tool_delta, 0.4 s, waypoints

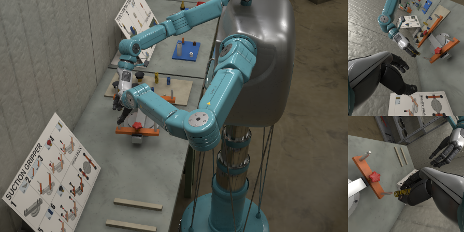R -205 1128 1477, -34 94 -3, 10 0 -100, 12, tips 15 33 124, 24 61 125, 6 60 125. L -189 1046 1302, -42 91 5, 19 15 -97, 52, tips 16 -13 125, 24 -80 125, 6 -80 125. Base. Camera 2167, 1 63 78, 100 -1 0

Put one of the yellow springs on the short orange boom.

R495511514499500497488t501506499i500497499m500498499 L500500500500500500501t500500500i500499500m500500500
